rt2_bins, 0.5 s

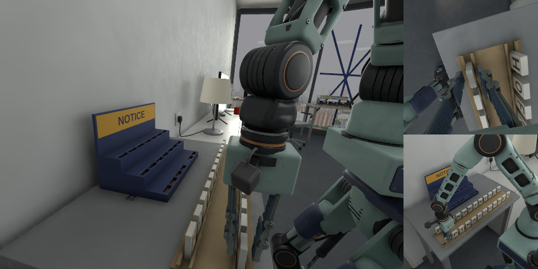R 356 283 50, 1 0 -100, 100 -2 1, 31. Base. Camera 392 544 312, 18 -94 -28, -98 -21 6

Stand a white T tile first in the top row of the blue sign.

0 128 128 128 128 128 130 254 128 128 128
